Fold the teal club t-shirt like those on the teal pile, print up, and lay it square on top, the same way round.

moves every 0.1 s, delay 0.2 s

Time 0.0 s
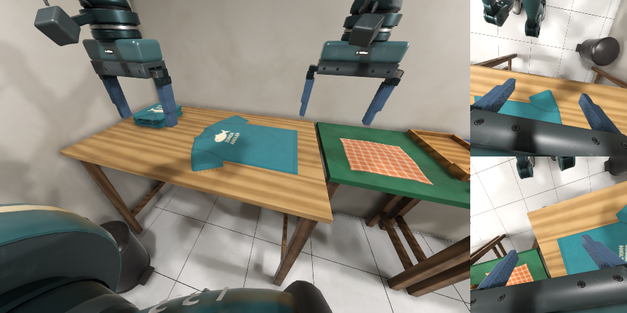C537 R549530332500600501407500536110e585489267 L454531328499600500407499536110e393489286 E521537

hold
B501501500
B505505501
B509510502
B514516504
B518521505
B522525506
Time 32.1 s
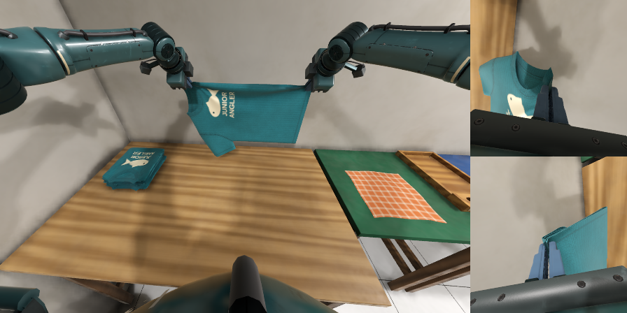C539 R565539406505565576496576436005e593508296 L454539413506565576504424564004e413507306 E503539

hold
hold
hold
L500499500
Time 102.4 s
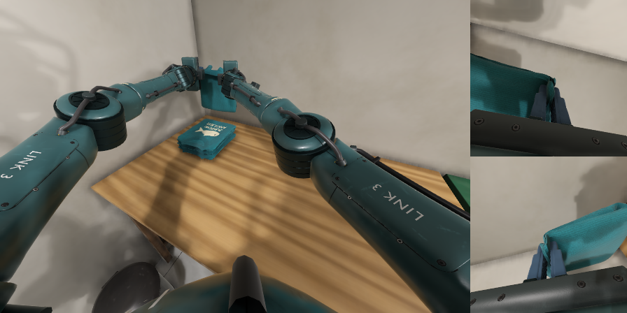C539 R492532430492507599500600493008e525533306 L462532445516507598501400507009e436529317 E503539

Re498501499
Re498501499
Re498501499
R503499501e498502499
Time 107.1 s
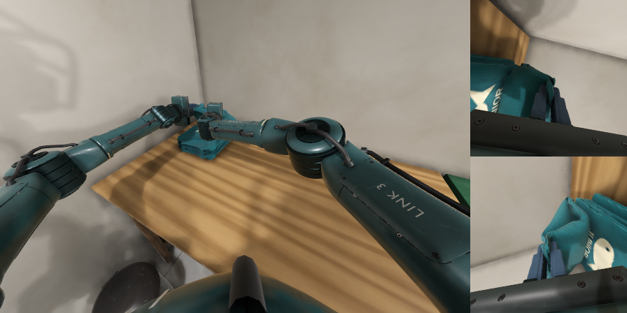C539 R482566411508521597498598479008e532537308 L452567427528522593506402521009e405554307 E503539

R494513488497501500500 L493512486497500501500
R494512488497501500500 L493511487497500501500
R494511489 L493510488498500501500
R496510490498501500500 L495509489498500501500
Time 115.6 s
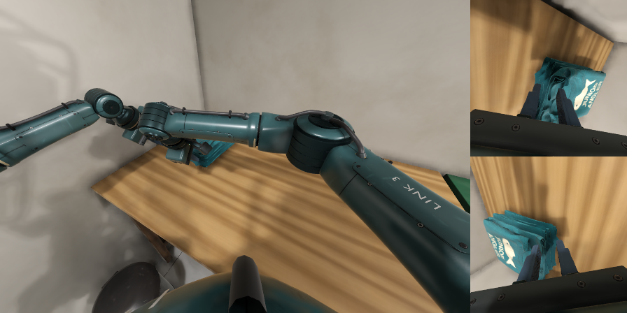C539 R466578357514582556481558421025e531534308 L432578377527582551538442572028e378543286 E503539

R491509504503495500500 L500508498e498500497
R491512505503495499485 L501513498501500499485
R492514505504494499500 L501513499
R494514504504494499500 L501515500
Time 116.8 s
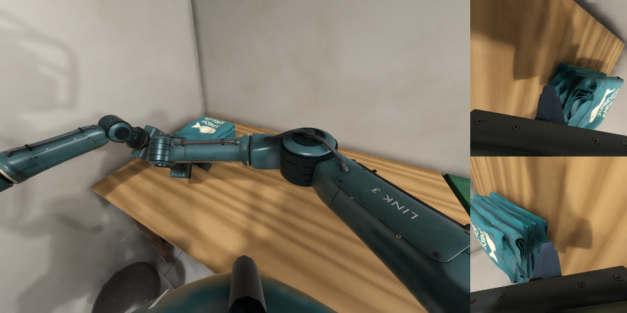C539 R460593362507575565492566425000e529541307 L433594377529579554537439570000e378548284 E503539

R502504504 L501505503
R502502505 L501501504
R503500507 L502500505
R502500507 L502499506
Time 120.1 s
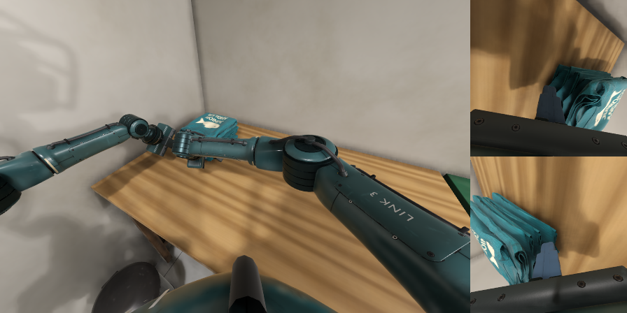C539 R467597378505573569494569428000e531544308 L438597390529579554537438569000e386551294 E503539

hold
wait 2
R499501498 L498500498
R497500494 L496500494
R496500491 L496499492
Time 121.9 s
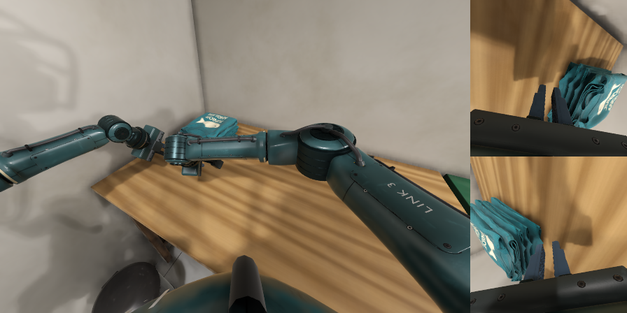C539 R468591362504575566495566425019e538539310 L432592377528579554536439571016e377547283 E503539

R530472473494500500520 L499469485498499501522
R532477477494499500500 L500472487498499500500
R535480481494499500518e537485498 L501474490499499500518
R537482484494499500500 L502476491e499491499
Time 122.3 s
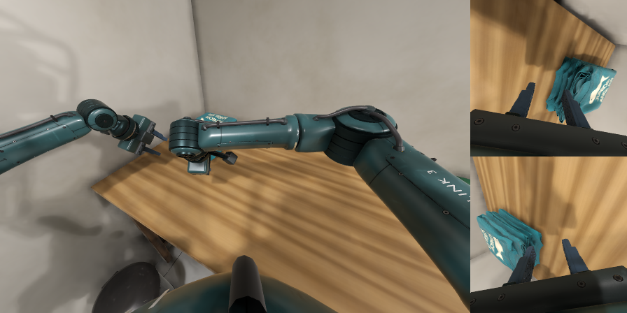C539 R478579350503580561496561421051e551532312 L431580370526581553536441572051e374543279 E503539

R537484486494500500515 L502478491499500500516
R537486488494500500500 L502479492
R536488490495499500513 L502481493500501500512
R536489493496499500500 L502482495
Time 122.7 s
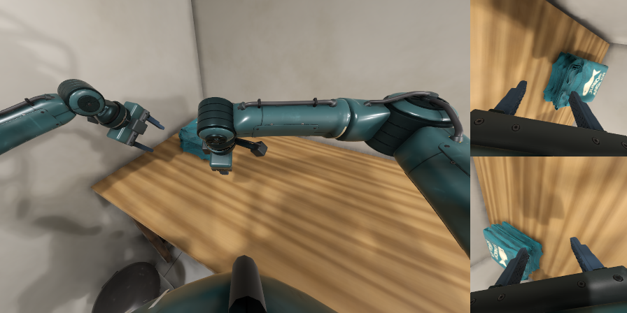C539 R493572343502584554497554416078e567527310 L431569366525581552535442573078e373540278 E503539

R534490494496500500509 L502484495500500500508
R532492496496500499500 L503486496
R531493497496499499506 L502487496499500501507
R529495498497499500500 L502488497
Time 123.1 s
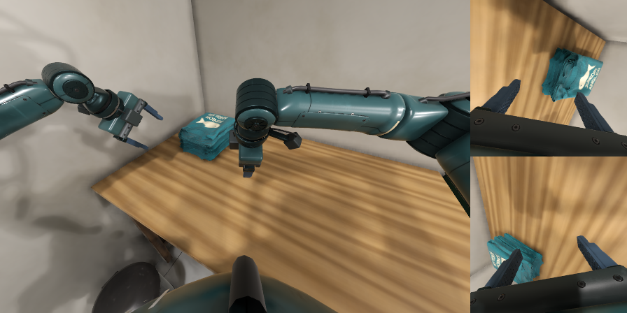C539 R508567339501587549497549413098e582525306 L432561363526581552536442573098e373538278 E503539

R526495498497500500506 L503490498500500500505
R525496499497500500500 L503491498
R522497500498500500500 L502492498
R514499500 L501495499
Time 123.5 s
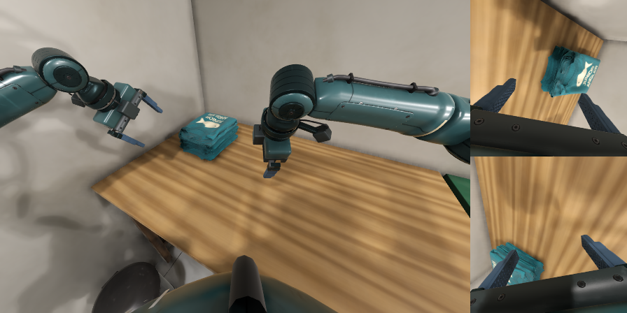C539 R520564338501590544498544410110e593526301 L433556362525582552536442573110e374536279 E503539

L500498500
R500500500
hold
hold
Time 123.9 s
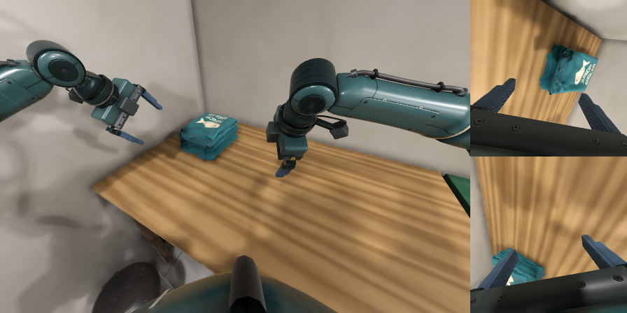C539 R527563338501590543498543410110e598526298 L434554361525582552536442573110e374536280 E503539

hold
hold
hold
hold
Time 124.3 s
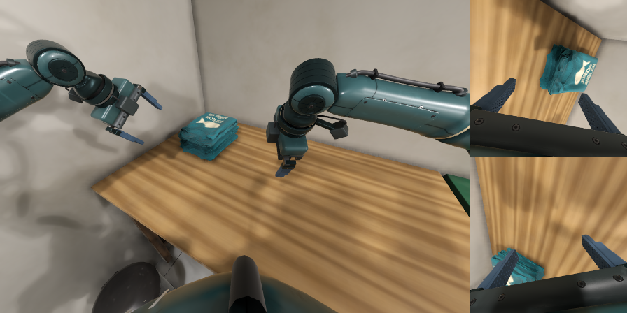C539 R527563338501590543498543410110e598526298 L434554361525582552536442573110e374536280 E503539

hold
hold
hold
hold
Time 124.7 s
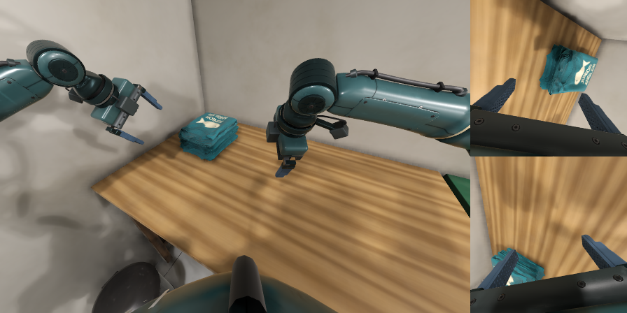C539 R527563338501590543498543410110e598526298 L434554361525582552536442573110e374536280 E503539

done
